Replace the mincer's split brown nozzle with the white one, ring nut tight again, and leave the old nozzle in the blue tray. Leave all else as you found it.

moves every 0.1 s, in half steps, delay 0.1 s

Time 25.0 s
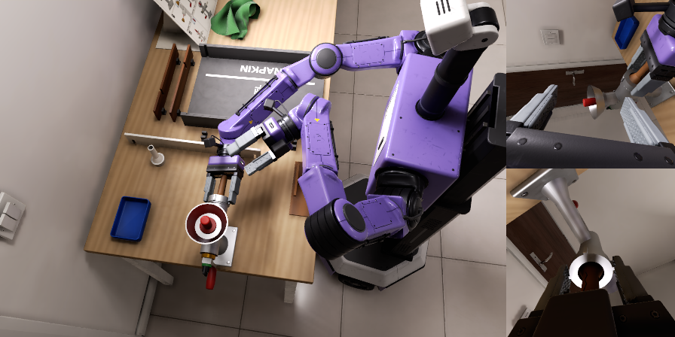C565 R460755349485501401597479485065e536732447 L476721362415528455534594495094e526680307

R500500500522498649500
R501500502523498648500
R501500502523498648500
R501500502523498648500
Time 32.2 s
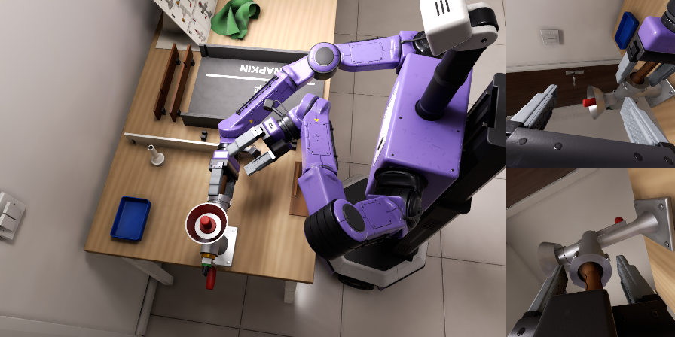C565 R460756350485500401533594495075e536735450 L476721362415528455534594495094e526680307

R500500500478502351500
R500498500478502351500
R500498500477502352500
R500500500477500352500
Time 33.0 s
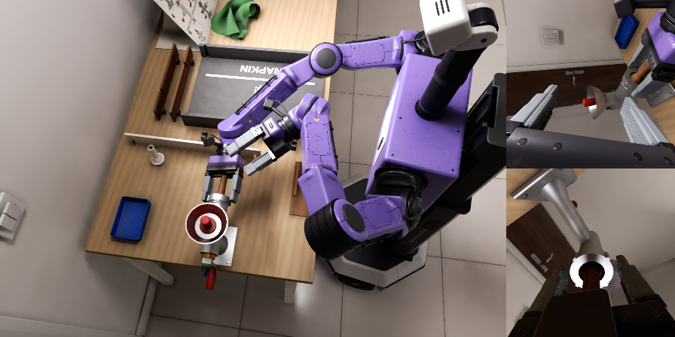C565 R460756350486500401589457487075e536731447 L476721362415528455534594495094e526680307

R500500500479502360500
R500500500485500396500
R500500500492500449462
R500500500503500524500
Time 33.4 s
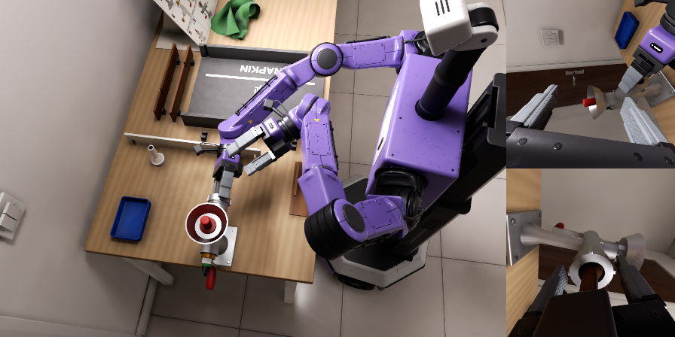C565 R460756349485500401540408494075e536730446 L476721362415528455534594495094e526680307

R500500500513500586500
R500500500520500627500
R500500500523500643500
R501500502523500648500
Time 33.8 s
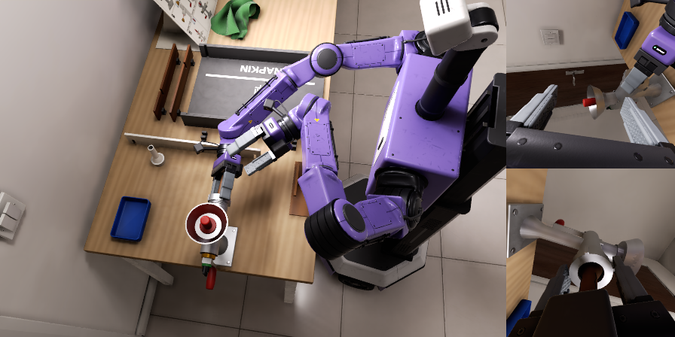C565 R460755349485500401558419491065e536730447 L476721362415528455534594495094e526680307

R501500502523500648500
R501500502523498648500
R501500502523498648500
R501500502523498648500
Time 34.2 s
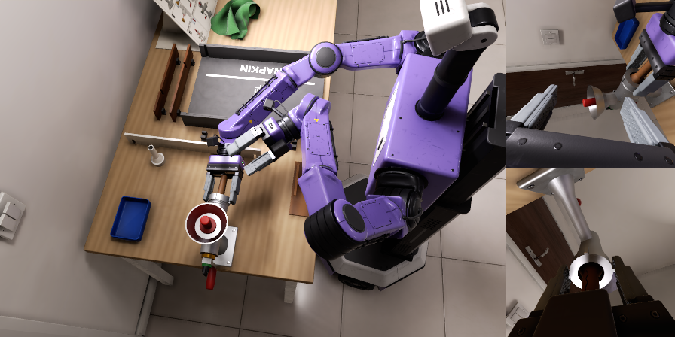C565 R460755349485500401598489485065e536732448 L476721362415528455534594495094e526680307

R501500502523498648500
R501500502524498650500e500504504
R501500502524498650500
R499500503524498650500
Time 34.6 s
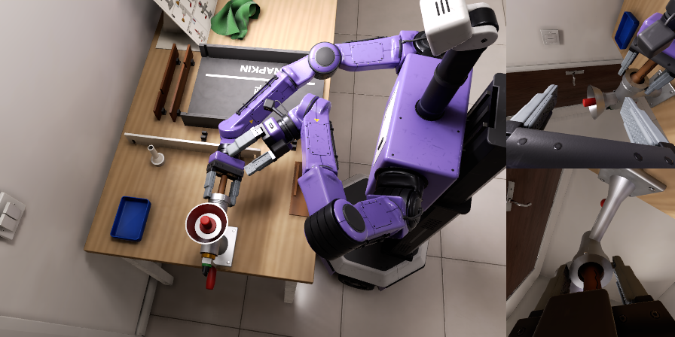C565 R460755350485500401574566489065e536734449 L476721362415528455534594495094e526680307

R499500503523498648500
R500500504523498648500
R500500504524498641500
R500500504517500603500
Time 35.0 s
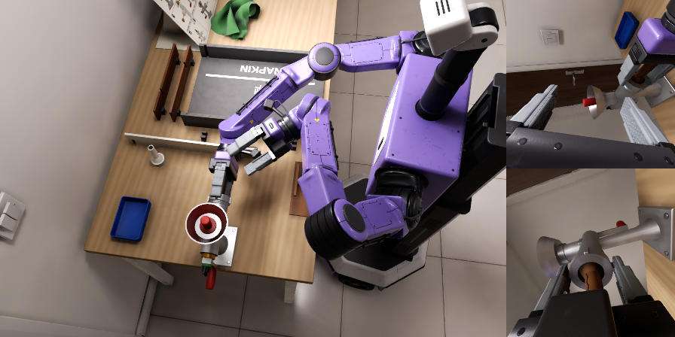C565 R460755350485500401511599498065e536736450 L476721362415528455534594495094e526680307

R500500504510500557500
hold
hold
R500500504501500502500
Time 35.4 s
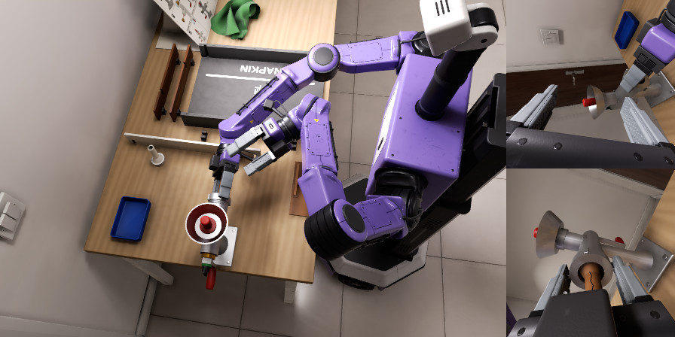C565 R460755350485500401457590506065e536737451 L476721362415528455534594495094e526680307

hold
hold
R501500502
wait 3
R500500504495500458510
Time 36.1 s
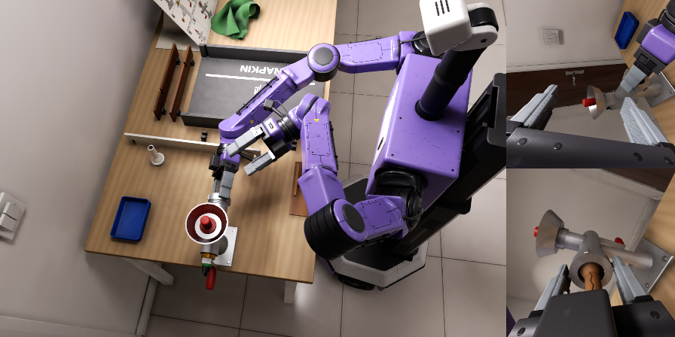C565 R460755350485500401456590506065e536737450 L476721362415528455534594495094e526680307

R500500504488500416500
R500500504483500381500
R500500500481500371500
R500500500480500369500
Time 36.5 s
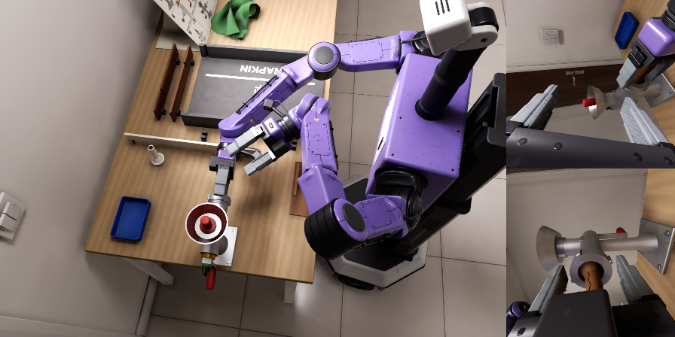C565 R460755350485500401498600501075e536736451 L476721362415528455534594495094e526680307

R500500500480502369500
R500500500479502367500
R502500499479502367500
R499500498479500367500
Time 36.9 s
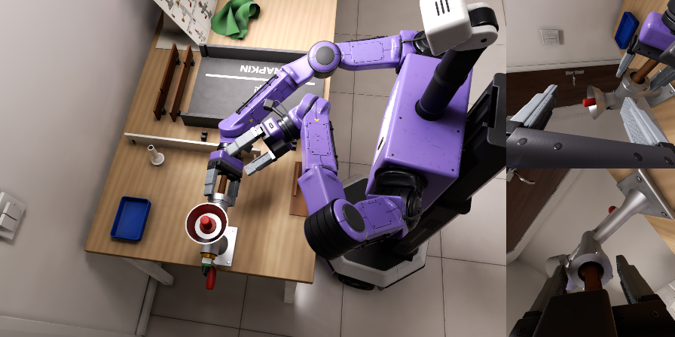C565 R460756350485500401566575490075e536734450 L476721362415528455534594495094e526680307

R499498498479500367500
R499500498479500367500
R500500500479500367500
R500500500480500369500
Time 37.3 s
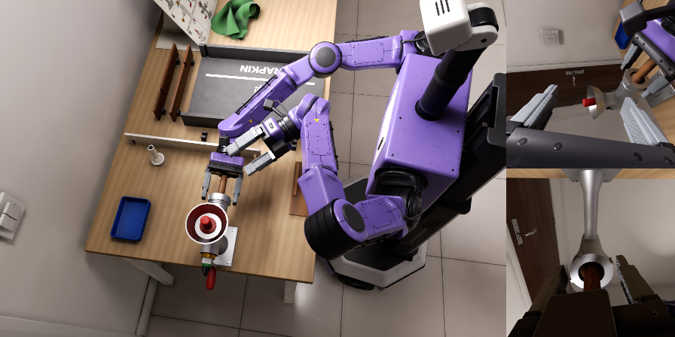C565 R460756350485500401598510485075e536732448 L476721362415528455534594495094e526680307

R500500500480500369500
R502500499480500369500
R502500499481502366500
R500500500481502366500
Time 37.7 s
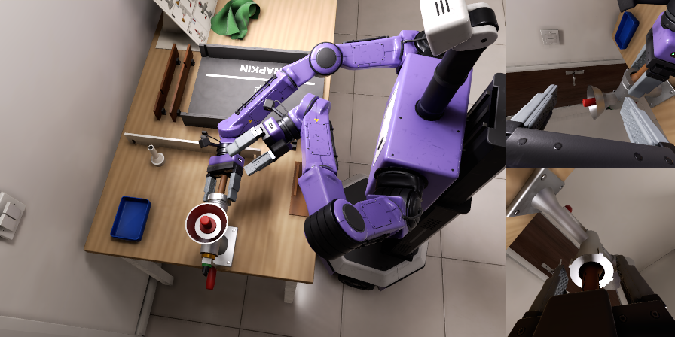C565 R460756350486500401579440488075e536731447 L476721362415528455534594495094e526680307

R500498500480500373500
R500500500486500410500
R500498500493500455463
R500500500504500521500
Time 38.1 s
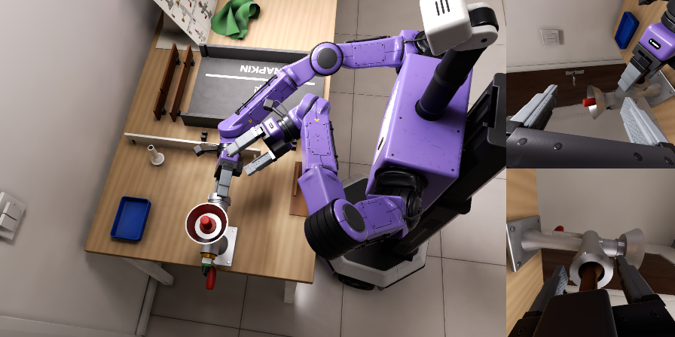C565 R460756350485500401531405495075e536730447 L476721362415528455534594495094e526680307

R500500500511500575500
R501500502518500613500
R501500502521500628500
R501500502521500633500
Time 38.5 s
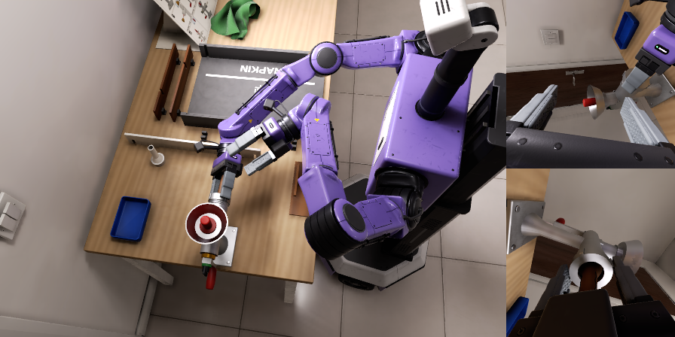C565 R460755350485500401561421491064e536730447 L476721362415528455534594495094e526680307

R499500503521500633500
R499500503521500633500
R499502503521500633500
R499502503521498633500
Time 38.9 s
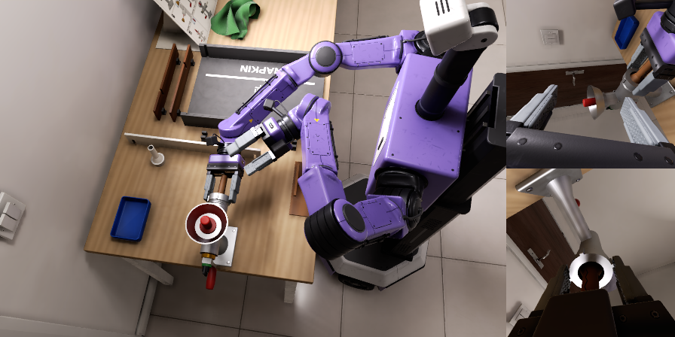C565 R460755350485500401598484485064e536731448 L476721362415528455534594495094e526680307

R499502503521498633500e502504503
R499502503521498633500
R499502503521498633500
R500502504521498633500
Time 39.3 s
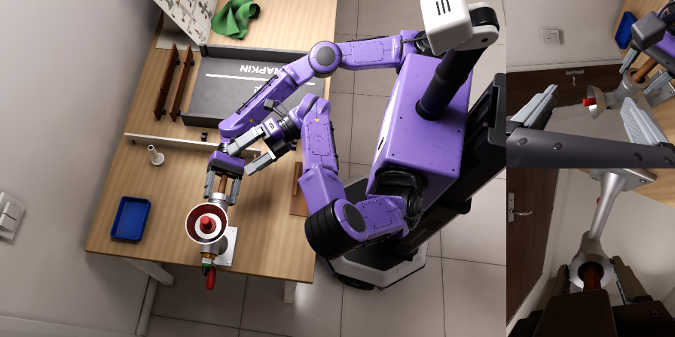C565 R461755350485500401582556488064e536733449 L476721362415528455534594495094e526680307

R500502504521498633500
R500502504521498633500
R500500504523498632500
R500500504523500632500
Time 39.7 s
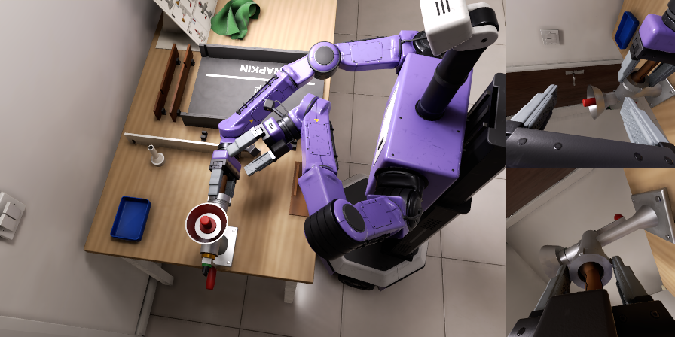C565 R461755350485500401523597496064e536735450 L476721362415528455534594495094e526680307

R500500504521500626500
R499500503515500592500
R500500500
hold
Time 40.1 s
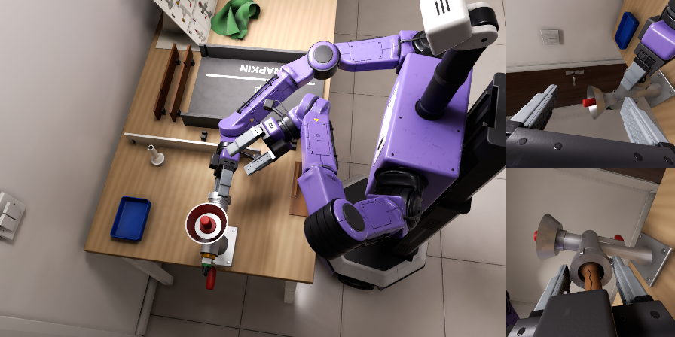C565 R460756351485501401460592507064e536736452 L476721362415528455534594495094e526680307

hold
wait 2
R502500503502500499500
R503500512504500500500
R505500527512500500500
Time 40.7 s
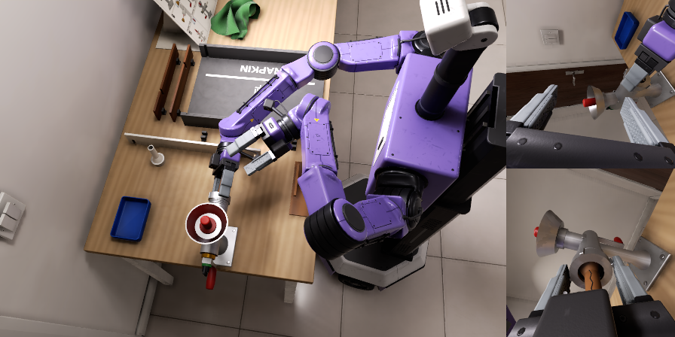C565 R461756351485501401457590507064e536737452 L476721362415528455534594495094e526680307

R509500544518500498500
R511498564521498496500
R512500580523498495500
R515498592517498497500
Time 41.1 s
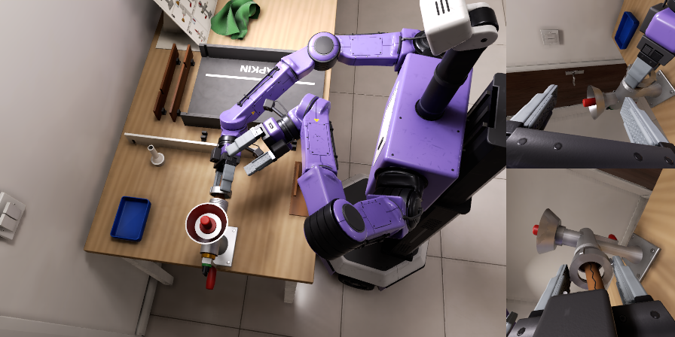C565 R462756357485509402458589514064e536732458 L476721362415528455534594495094e526680307

R516500601512500497500
R513496608
R510492614 L501500502500500500461
R503484623 L499510503
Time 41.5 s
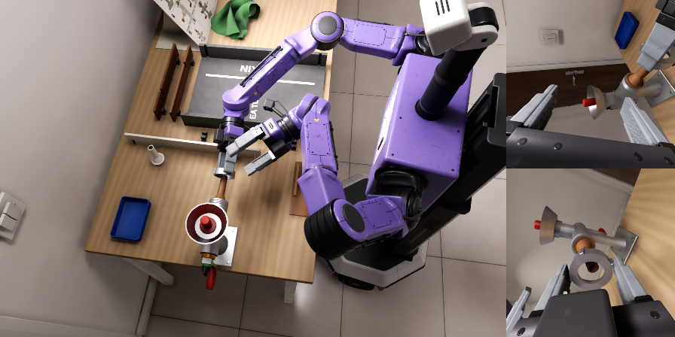C565 R464756372485517403459589522064e539725471 L476721362415528455534594495094e526680307

R498478630500498500500 L499522506
R494474638 L496548509500502500500
R491474642 L493570516502504499500
R490472643 L491596520502508499500e456530532
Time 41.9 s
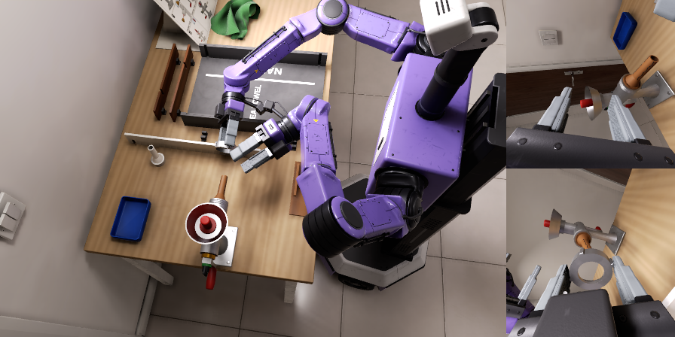C565 R464753392485517403459589522064e544722483 L476724363415528455534594495055e525680309

R489470641 L490612522503508498500e447538540
R489470641 L490614522504510500500
R488470639 L491604520
R490474631 L495580515503506501500
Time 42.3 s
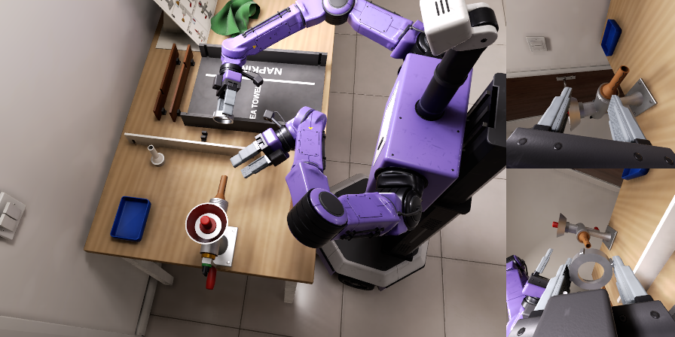C565 R462748415485517403459589522064e549721491 L474741366414529459534594495055e517685315

R493476617 L497556511502504499500
R495482590 L499530506502504499500
R497486563
R498492534
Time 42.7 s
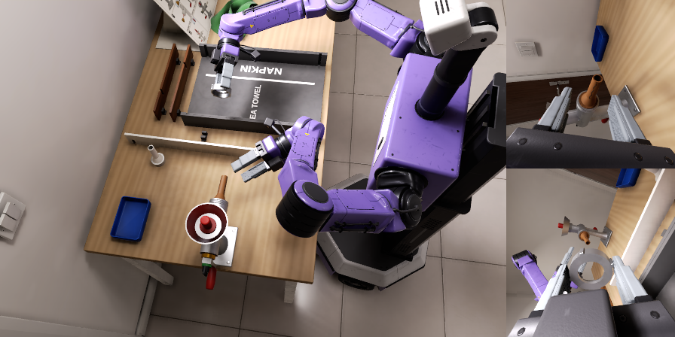C565 R460744435485517403459589522064e551722494 L473751368412529462534594495055e513689320

hold
hold
R500500500
hold
